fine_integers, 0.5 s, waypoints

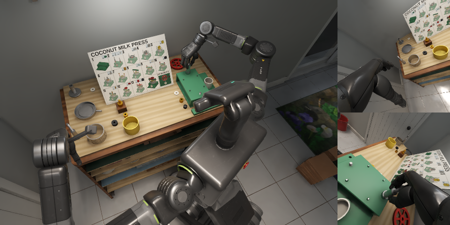R 456 -374 148, 0 -1 -100, 26 97 -1, 14, tips 14 32 124, 24 62 125, 6 62 125, -10 40 64, -21 40 58. L 372 367 320, 0 0 -100, -98 18 0, 96, tips 15 12 123, 21 -106 124, 4 -106 125, -13 -107 122, -28 -104 102. Base. Camera -60 351 977, 38 -41 -83, -72 -69 1
45597,-37396,14809,-4138,-31132,110,1448,1410,3205,12427,2364,6154,12514,609,6152,12518,-981,4026,6389,-2137,3960,5815,37152,36721,32027,-20142,24098,72,9600,1503,1199,12308,2109,-10566,12424,399,-10620,12530,-1254,-10689,12155,-2814,-10437,10222,0,0,0

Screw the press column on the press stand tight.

45461,-37303,14834,-17875,-25839,5,0,1719,5286,11653,2185,5059,12195,589,4952,12011,-978,4026,5959,-2102,4009,5456,37122,36706,31999,-20143,24091,78,9600,1503,1199,12308,2109,-10566,12424,399,-10619,12530,-1254,-10689,12155,-2814,-10437,10222,-1,-9,1
